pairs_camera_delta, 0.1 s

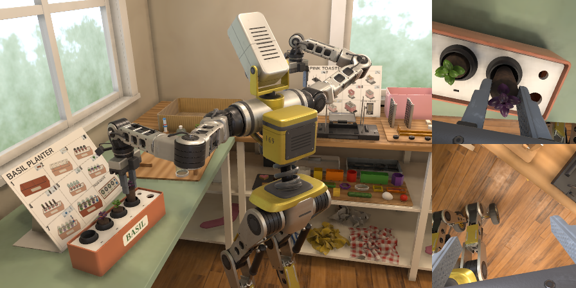R 369 -266 1780, 5 92 39, 85 -25 47, 110. L -290 146 1288, 6 92 38, 42 -37 83, 32. Base. Camera 1583, -6 -92 -39

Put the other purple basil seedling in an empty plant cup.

R: position x=+0 y=+0 z=+0 | L: position x=+1 y=+20 z=+9 rotation rx=+0.0 ry=+0.0 rz=+0.1 grip=-6 | base forward=+0 left=+0 turn_left=+0.0
